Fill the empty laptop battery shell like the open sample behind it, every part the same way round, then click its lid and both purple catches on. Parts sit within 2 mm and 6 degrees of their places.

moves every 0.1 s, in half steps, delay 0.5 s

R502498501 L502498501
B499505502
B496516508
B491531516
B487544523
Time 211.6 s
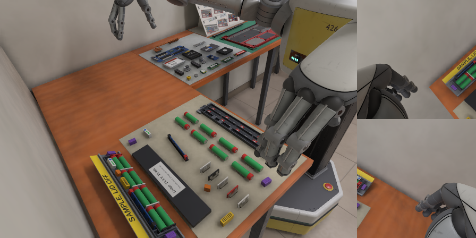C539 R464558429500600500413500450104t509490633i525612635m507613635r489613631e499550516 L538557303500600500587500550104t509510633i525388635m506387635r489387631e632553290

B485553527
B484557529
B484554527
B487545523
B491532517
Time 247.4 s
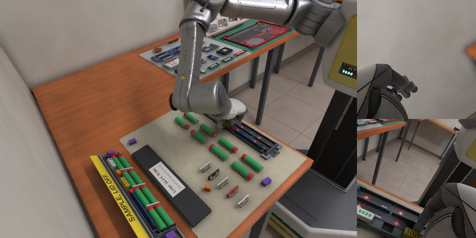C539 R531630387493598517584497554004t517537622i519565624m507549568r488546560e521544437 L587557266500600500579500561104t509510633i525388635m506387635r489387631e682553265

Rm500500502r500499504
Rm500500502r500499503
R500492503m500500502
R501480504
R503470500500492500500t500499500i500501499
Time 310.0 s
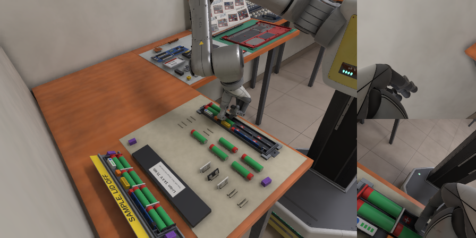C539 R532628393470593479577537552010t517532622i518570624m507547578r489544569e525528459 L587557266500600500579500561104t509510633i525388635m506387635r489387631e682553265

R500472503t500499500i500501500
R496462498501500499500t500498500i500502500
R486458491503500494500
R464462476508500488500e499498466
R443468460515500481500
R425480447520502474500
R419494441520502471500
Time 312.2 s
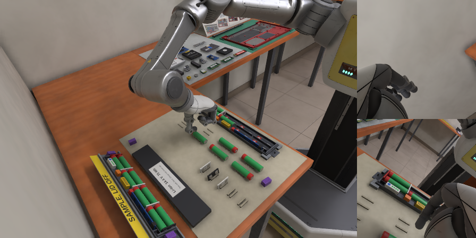C539 R508620376500600500583500555013t516530622i518572624m506547580r489544571e522542430 L587557266500600500579500561104t509510633i525388635m506387635r489387631e682553265

R501506504
R501502501
hold
Rt500502500i500498500
Rt501505500i500494500
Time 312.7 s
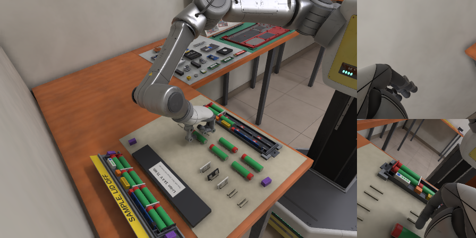C539 R507629377500600500583500556013t516530622i518572624m506547580r489544571e522547429 L587557266500600500579500561104t509510633i525388635m506387635r489387631e682553265

hold
Rt501506500i501494500
Rt501505500i501494500
Rt501505500i501494500
Rt500502499i500497498
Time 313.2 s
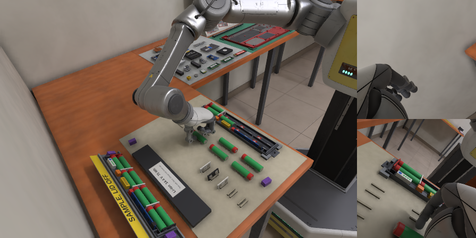C539 R507631377500600500583500556013t516530622i518572624m506547580r489544571e521547429 L587557266500600500579500561104t509510633i525388635m506387635r489387631e682553265

Rt501505498i501495497m500500498r500500499
Rt501509496i501492495m501500496r500500497
Rt501510497i501491496
Rt501510496m500500497r500500497
Rt501510496m500500497r500500497
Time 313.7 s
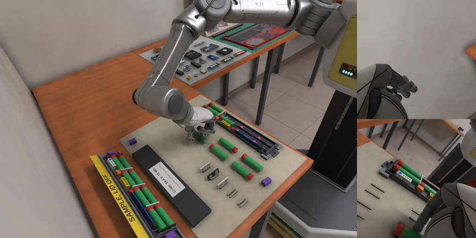C539 R507631377500600500583500556003t517537623i519565625m506547580r489544571e521547429 L587557266500600500579500561104t509510633i525388635m506387635r489387631e682553265

Rt501510496m500500497r500500497
Rt501510496m500500497r500500497
Rt501510496m500500497r500501497
hold
R501494504t501510496m500500497r500501497
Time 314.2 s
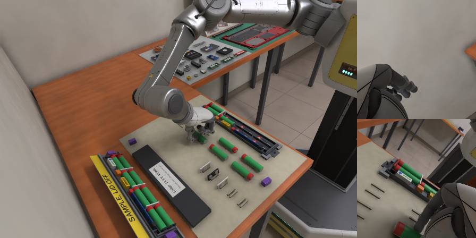C539 R507631377500600500583500556003t517537623i519565624m507547576r489544567e521547429 L587557266500600500579500561104t509510633i525388635m506387635r489387631e682553265

R501490504
R503482503
R503474503t501510496m500501498r500501499
R508466506499500501500
R516462512497500503500
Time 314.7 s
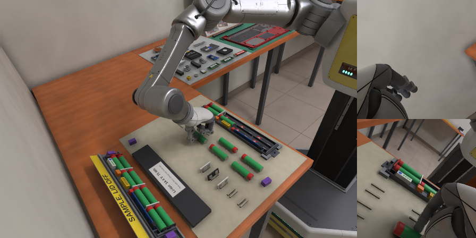C539 R507631377500600500583500556003t517537622i518565624m507547571r489545563e521547429 L587557266500600500579500561104t509510633i525388635m506387635r489387631e682553265

R533462524495500507500
R552464537494500508500
R570468547491502511500
R581478554488502514500t501510496m500501500r499501499e512448581
R585490558488500514500t501510496
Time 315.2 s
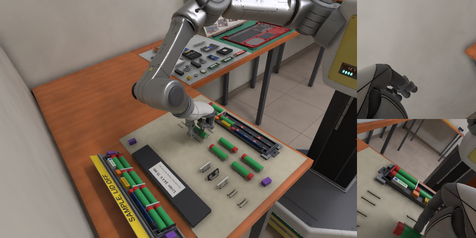C539 R508625378499600499583501556003t517537622i518565624m507548568r489546561e522544431 L587557265500600500579500561104t509510633i525388635m506387635r489387631e682553265

R582500555489500512500t501510496
R568512546491500511500t501510496
R551520535494500508500t501510496
R530520521497500503500t501510496
R515518511t501510496
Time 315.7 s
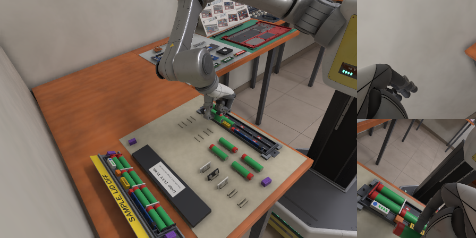C539 R523618388489599492582514555004t517537622i518565624m507548568r489547560e524531448 L587557266500600500579500561104t509510633i525388635m506387635r489387631e682553265

Rt501510496
Rt501510496
R501498501t501510496
Rt501510496
R501500501t501510496
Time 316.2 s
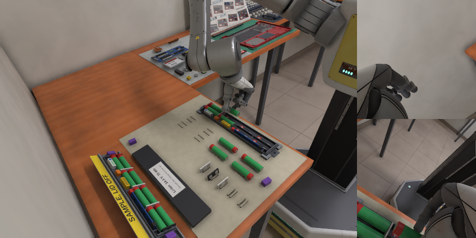C539 R536622396481597486581524554004t517537622i518565624m507549568r488547560e526527461 L587557266500600500579500561104t509510633i525388635m506387635r489387631e682553265

R501508501500500503500t501510496
R503518500501502504500t501510496
R503520500503500503500t501510496
R503516500t501510496
R501512501t501510496
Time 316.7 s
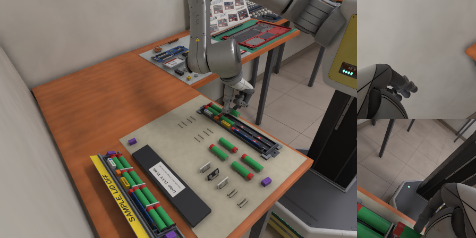C539 R537623396481597486581523554004t517537622i518565624m507549568r488547560e525528461 L587557266500600500579500561104t509510633i525388635m506387635r489387631e682553265

R500510503t501510496e499502490
R498506504t501510496
R500502503t501510496
Rt501510496
Rt500508497i501494497
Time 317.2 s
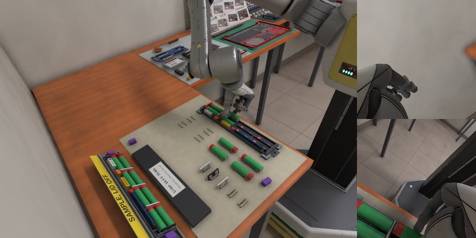C539 R537627396480597487581524554004t517537622i518565624m507549568r488547560e525529458 L587557266500600500579500561104t509510633i525388635m506387635r489387631e682553265

Rt500503499i500498499
Rt500499500i500501500
hold
Rt500498500i500501500
Rt499496500i499504500m500499505r500498504
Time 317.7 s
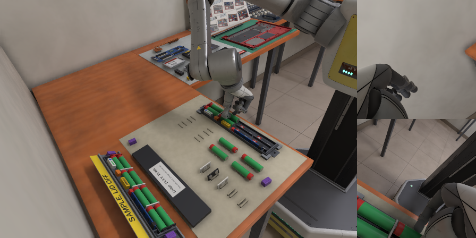C539 R537628396480597487581524554004t517537622i518565624m507549568r488547560e525529457 L587557266500600500579500561104t509510633i525388635m506387635r489387631e682553265

Rt499496500m500498508r501497507
Rm500498508r501498508
Rm500500506r501498507
Rm500500505r500499505
Rm500500502
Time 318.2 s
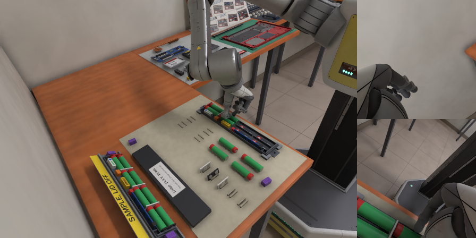C539 R537628396480597487581524554005t517536622i518566624m507549568r488547560e525529457 L587557266500600500579500561104t509510633i525388635m506387635r489387631e682553265

Rm500500502
hold
hold
R501486504
R501472501t500502500i500498500
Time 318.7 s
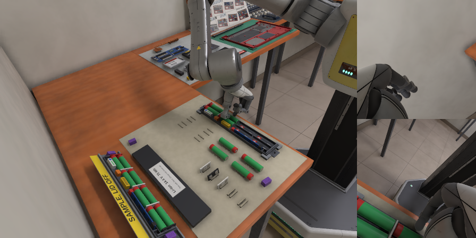C539 R537628396480597487581524554010t517532622i518569624m507547578r490543570e525529458 L587557266500600500579500561104t509510633i525388635m506387635r489387631e682553265

R500462492501492499500t500501500i500499500
R494462476504482496500t501504499i501496499m500500499r500500499
R488464451507466493500t500502500i500498500m500500501r500500501
R482472430509452492500i500498499
R479480411512438492500t500504499i500496498m500500499r500501499
R477484403513432494500t500501500i500499500m499500500r500501500e515512362
R477490397514428495500t500504499i500497499m500500499r500500499e526516355
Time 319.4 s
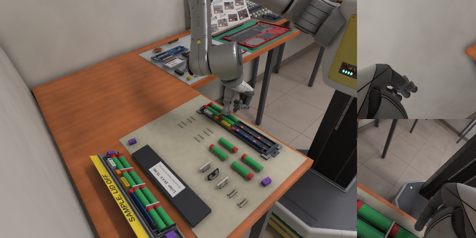C539 R536623395481597487579523557008t517533622i518568624m507547580r489543571e525527458 L587557266500600500579500561104t509510633i525388635m506387635r489387631e682553265

R477494397516428497500t500499500i500501501m500500501r500500501e535522360
R480498397517428498500e544528363
R480500397517428501500t500498501e555528370
R478504398515428502500e560530378
R478506401514430506500
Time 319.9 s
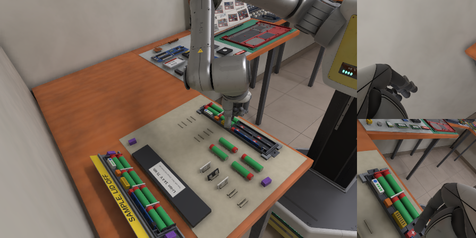C539 R531617375495599491543511590003t517537622i519565623m507546579r489544571e527528434 L587557265500600500579500561104t509510633i525388635m506387635r489387631e682553265

R482506414512438508500
R486506431510448508500
R490504453505464506500
R492504470503476506500
hold
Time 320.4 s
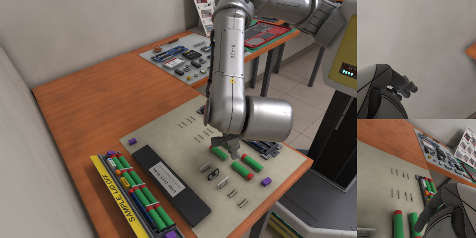C539 R526617348500600505480495598004t517536622i519566623m507546580r489544571e538534401 L587557265500600500579500561104t509510633i525388635m506387635r489387631e682553265

R499500499
hold
hold
R500498503
R500500503
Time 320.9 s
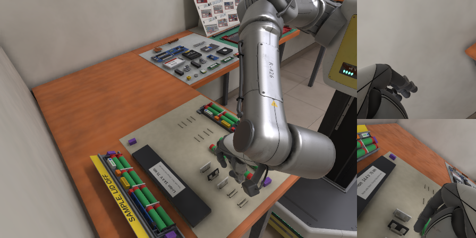C539 R523619334493599511448487585004t517536623i519566623m507546580r489544571e549539385 L587557265500600500579500561104t509510633i525388635m506387635r489387631e682553265

R497516503
R493534504
R491542502
R491538502499498501500
R494528503
R497520506
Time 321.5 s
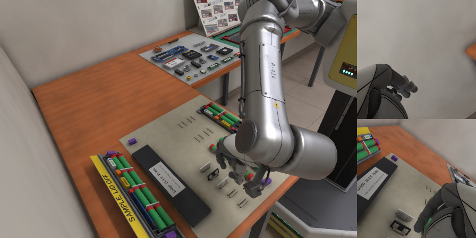C539 R522619333492599511448487584004t517536623i519566623m507546580r489544571e550539385 L587557265500600500579500561104t509510633i525388635m506387635r489387631e682553265

R498512504
R500506503
R500502503
hold
Rt501504500i500497501
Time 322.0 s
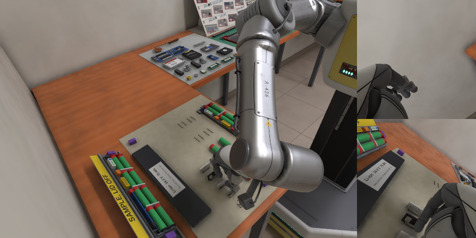C539 R520629333492599510447487584004t517536623i519566623m507546580r489544571e549545384 L587557265500600500579500561104t509510633i525388635m506387635r489387631e682553265

Rt501505500i500496501
Rt501505500i500495500
Rt501505500i501494500
Rt501505500i501494500
Rt501505500i501495500
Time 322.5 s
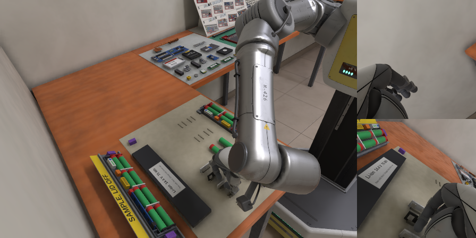C539 R520630333492599510447487584004t517536623i519566623m507546580r489544571e548547383 L587557265500600500579500561104t509510633i525388635m506387635r489387631e682553265

Rt500503499i500498498
Rt501505497i501495496m500501498r500500498
Rt501508495i502491494m500500496r500500497
Rt501508496r500500497
Rt501509497i501492496m500500497r500500497
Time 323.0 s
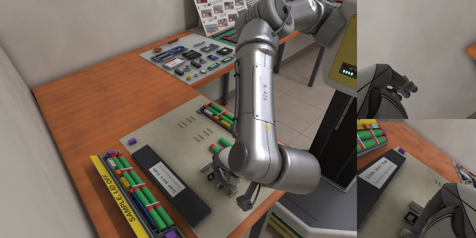C539 R520630333492599510447487584000t518543623i519559625m507546580r489544571e548547383 L587557265500600500579500561104t509510633i525388635m506387635r489387631e682553265

Rt501509497m500500497r500500497
Rt501509497m500500497r500500497
R500498506t501509497m500500497r500500497
Rt501509496m500500497r500501497
hold
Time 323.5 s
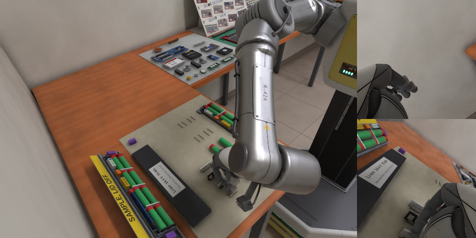C539 R520630333492599510447487584000t519543622i520558623m507547577r489544569e548547383 L587557265500600500579500561104t509510633i525388635m506387635r489387631e682553265

R500498506t501509496m500500497r500501497
hold
hold
R501494504500502500500t501509497m500501498r500501499
R503488506
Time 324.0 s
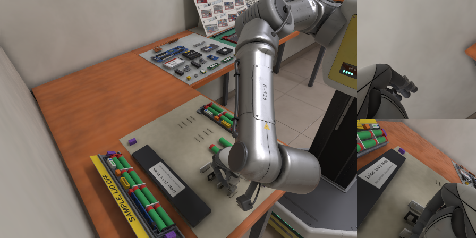C539 R520630333492599510447487584000t518543622i519558623m507547572r489545564e548546384 L587557265500600500579500561104t509510633i525388635m506387635r489387631e682553265

R503480506
R501474507
R503466516
R510464529499500499500
R520464555
